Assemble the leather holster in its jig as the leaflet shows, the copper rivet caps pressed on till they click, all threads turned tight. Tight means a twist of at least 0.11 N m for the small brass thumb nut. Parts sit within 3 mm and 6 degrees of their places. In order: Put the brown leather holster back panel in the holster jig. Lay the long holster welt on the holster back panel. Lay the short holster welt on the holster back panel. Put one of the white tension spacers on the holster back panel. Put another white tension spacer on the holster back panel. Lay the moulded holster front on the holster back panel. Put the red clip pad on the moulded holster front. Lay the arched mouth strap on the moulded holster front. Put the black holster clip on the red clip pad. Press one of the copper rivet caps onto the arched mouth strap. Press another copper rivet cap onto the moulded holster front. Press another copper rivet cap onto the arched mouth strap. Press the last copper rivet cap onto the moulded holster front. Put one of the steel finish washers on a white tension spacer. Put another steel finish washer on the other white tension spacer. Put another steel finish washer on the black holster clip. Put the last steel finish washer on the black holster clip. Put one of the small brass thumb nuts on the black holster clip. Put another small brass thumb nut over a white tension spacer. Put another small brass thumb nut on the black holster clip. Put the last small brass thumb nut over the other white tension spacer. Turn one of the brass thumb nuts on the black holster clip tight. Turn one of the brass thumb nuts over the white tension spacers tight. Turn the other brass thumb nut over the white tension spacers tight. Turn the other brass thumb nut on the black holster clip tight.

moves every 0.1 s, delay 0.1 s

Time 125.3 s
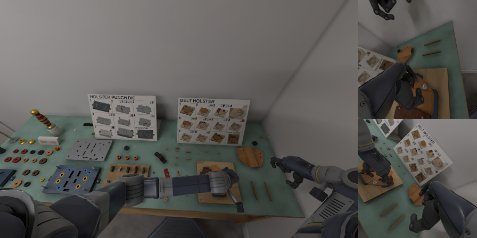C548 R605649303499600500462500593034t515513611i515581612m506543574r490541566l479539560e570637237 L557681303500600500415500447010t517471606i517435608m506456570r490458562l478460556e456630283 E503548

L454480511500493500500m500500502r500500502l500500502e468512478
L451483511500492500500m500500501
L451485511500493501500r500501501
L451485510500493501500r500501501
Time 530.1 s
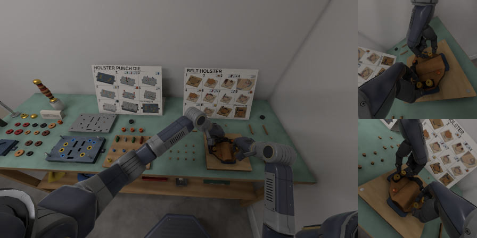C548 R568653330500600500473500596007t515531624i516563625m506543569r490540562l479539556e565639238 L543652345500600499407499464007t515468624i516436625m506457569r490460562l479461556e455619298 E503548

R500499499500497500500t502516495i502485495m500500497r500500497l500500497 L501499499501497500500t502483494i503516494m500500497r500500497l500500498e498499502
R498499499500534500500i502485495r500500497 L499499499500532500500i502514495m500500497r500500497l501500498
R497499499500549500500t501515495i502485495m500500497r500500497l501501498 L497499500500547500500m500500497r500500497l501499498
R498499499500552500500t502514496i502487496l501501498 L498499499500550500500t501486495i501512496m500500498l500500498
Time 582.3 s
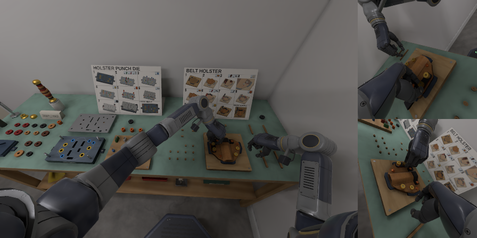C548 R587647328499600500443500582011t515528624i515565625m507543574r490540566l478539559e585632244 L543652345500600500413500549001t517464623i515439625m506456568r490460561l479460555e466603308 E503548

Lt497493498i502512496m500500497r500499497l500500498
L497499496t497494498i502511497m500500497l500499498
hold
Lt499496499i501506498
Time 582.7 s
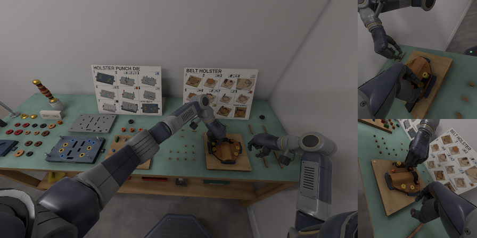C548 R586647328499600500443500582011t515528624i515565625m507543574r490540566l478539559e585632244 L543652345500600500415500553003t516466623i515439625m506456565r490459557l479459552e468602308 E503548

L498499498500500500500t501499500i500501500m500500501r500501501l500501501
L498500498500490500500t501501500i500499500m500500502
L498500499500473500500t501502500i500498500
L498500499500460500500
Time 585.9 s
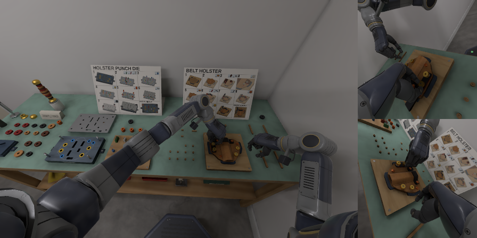C548 R586647328499600500443500582011t515528624i515565625m507543574r490540566l478539559e585632244 L543652345500600500415500553001t516464623i516439624m507456565r490459558l479460553e467602308 E503548

Lt499490497i502512496r500499499l500499499
hold
Lt499489496i502513496r500499499l500499499
Lt499490496r499499499
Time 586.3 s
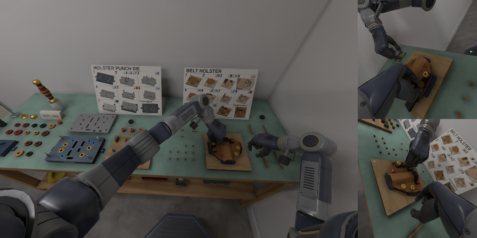C548 R586647328499600500443500582011t515528624i515565625m507543574r490540566l478539559e585632244 L543652345500600500415500553001t516464623i516439624m507455563r490458556l478458551e468602308 E503548

Lt499493498i501508498r500499500
Lt500499500i501502500r500500501l500501500
L497500496500493500500t500501500i500499500
L497501496500476501500t500502500i500498500r500501500
L497500497500462501500i500499499
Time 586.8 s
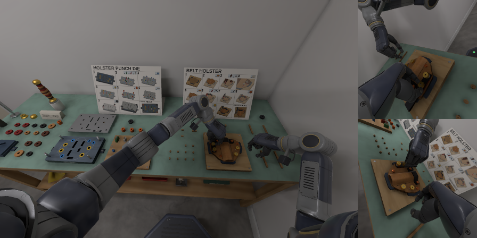C548 R586647328499600500443500582011t515528624i515565625m507543574r490540566l478539559e585632244 L543652345500600500411500545004t515466624i515437625m507455563r490458557l478459551e466604308 E503548

L498500498500454500500
L499500499500450500500t500502500i500499500m500501505r500501505l501501504
L500499499500449500500t500495499i501506499m500501510r500501509l501502508
L500499499501450499500t501487497i502513497m500501506r500500505l501501505
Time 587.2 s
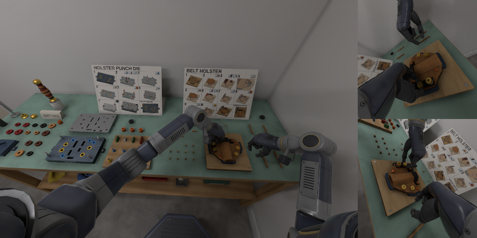C548 R587647329500600500443500582011t515528624i515565625m507543574r490540566l478539559e586632244 L543652344499600499403499476006t515467624i515436625m507456566r490459559l478460553e456618300 E503548

L500498499501473499500t501483495i502516495m500499500r500499498l500499499
L500498498501513500500t503483494m500500497r500500497l501499498
L500499499500540500500m500500497r500500497l501499498
L500499499500549500500t504487496i502511497m500500497r500500497l500499498
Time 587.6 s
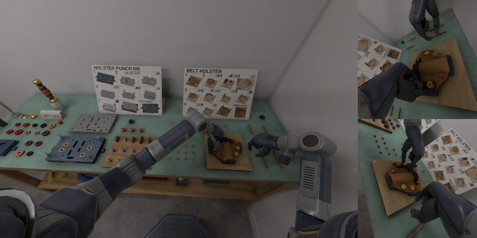C548 R587647329499600500443500582011t515528624i515565625m507543574r490540566l478539559e586632245 L542652345499600500407499463002t515465624i516439624m507456568r490459561l479460555e455621296 E503548

L500499498500550500500t500491498i501508498m500500498r500500498
L500499498500547499500t498497499i500503499m500500501r500500501l500500501
L499499498500544499500t497501500i500500499m500500502
L499499497500521499500t498503500i500498500
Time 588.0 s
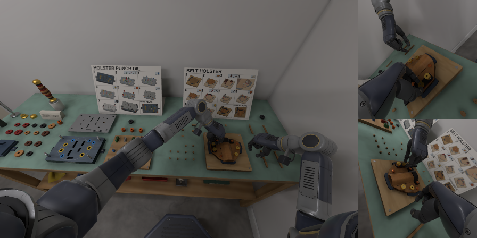C548 R587647329499600500443500582011t515528624i515565625m507543574r490540566l478539559e586632244 L543652345500600500406499535002t516464624i515438625m507456567r490459559l479459554e461610305 E503548

L498499497500485500500t499503500
L497499498500462500500e472527487
L498499498500453500500
L499499499500450500500i500499500m499500507r500501506l500502505e488532473
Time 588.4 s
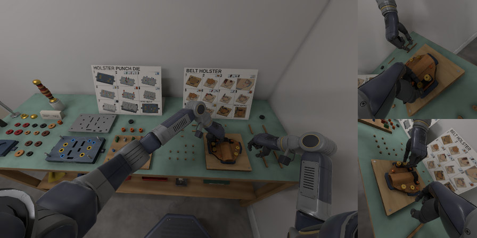C548 R587647329500600500443500582011t515528624i515565625m507543574r490540566l478539559e586632244 L542652344499600500400499509006t515468624i515436625m507456568r490459560l479459555e459612305 E503548

L500499500500449499500t501496499i501504499m499500506r500501505l500502504
L501499500501452500500t501490497i501510497m500500501r500500501l500500501
L500499499501485500500t502484495i502516495m500500497r500500497l501499497
L500499499500525500500t503483495
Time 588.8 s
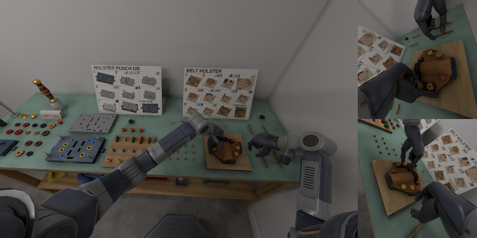C548 R587647329499600500443500582011t515528624i515565625m507543574r490540566l478539559e586631245 L543652344500600500417500444003t513467623i516440624m506456572r490460564l478460558e456623294 E503548

L500500499500545500500m500500497r500500497l501499498
L500500499500551500500i502513496m500500497r500500497l500500498
L499499498500550500500t500484494m500500497l500500498
L499500498500547500500t497488496i502512496m500500497r499500497l500500498
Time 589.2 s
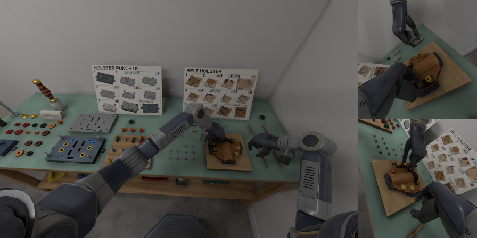C548 R587647329500600500443500582011t515528624i515565625m507543574r490540566l478539559e586631244 L543652345499600500400499507002t518465624i515439625m506456568r491460560l479460554e457616301 E503548

L500500497499542500500t498492497i502511496m500500497l500499498
L499499495499526499500m500500497r500499498l500499498
Lt499491497i502512496m500499498
Lt499488496i503513496m500499498r500499499l500499499
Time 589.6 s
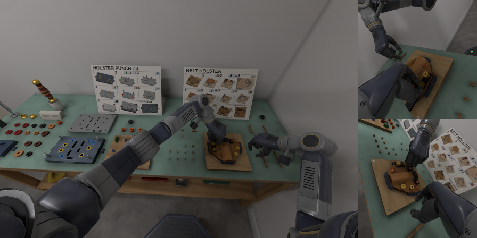C548 R586647328499600500443500582011t515528624i515565625m507543574r490540566l478539559e585632244 L543652345501600500415500553001t517464623i516440624m507456564r490459557l478459552e467602308 E503548

Lt499487495i503514495r499499499
Lr499499499
Lt499491497i502510497
L497500495500500501500t499497499i500503499
L497500495500496501500t500501500i500499500r501501501
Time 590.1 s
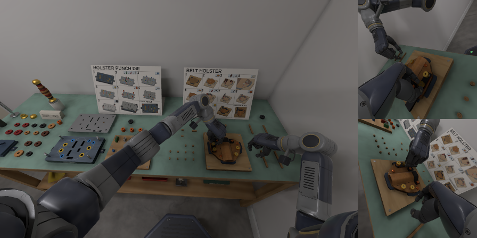C548 R586647328499600500443500582011t515528624i515565625m507543574r490540566l478539559e585632244 L543652345501600500415501553001t516464623i516439624m507455563r490458556l478458551e468602308 E503548

L497501496500480501500t500502500i500498500
L497501497500464501500t501501500
L497500498500455500500
L498499499500450500500
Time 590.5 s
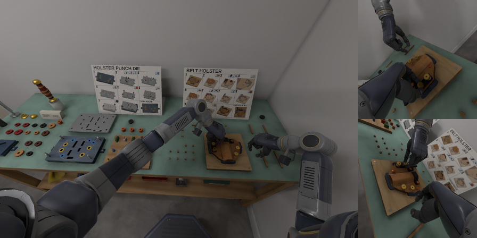C548 R587647329499600500443500582011t515528624i515565625m507543574r490540566l478539559e586632244 L543652344499600500402499518005t516466623i515436625m507455563r491459557l478458551e461610305 E503548

L500499499500449500500t500497499i500504499m500501511r499501508l501503508
L500499499501450500500t500490497i501510497m500501508r499500506l501502506
L500499499501466499500t501484495i502515495m500500503r499499501l500501501
L500499499501505499500t503484495m500500497r500500497l500500498
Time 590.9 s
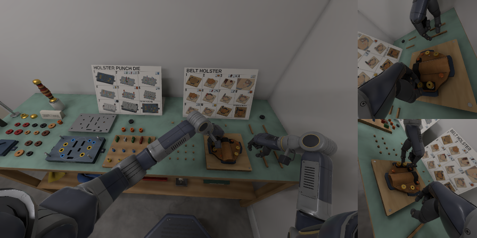C548 R587647329499600500443500582011t515528624i515565625m507543574r490540566l478539559e586631245 L543652344499600499415499448003t514466623i516439624m507457570r490460563l479460557e455622295 E503548

L500499499500536500500r500500497l501499498
L500499499500548500500m500500497r500499497l501499498
L500499498500550500500t502488496i502510497r500500498
L500499498500547499500t499495499i501504499m499500500r500501500l500501500
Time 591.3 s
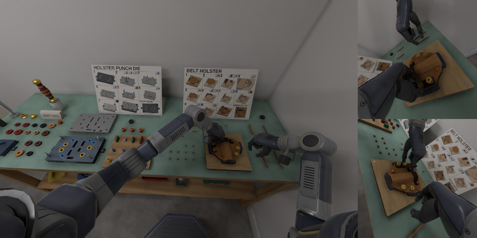C548 R587647329500600500443500582011t515528624i515565625m507543574r490540566l478539559e586631244 L543652345499600500400499497002t518465623i516439624m507456566r490459559l479459554e456617300 E503548

L499499498500545499500t497501500i500500499m500500502r500501502l500501501
L499499497500528499500i500499500
L498499497500492500500l500500501
L497499499500465500500i500501500e473525488
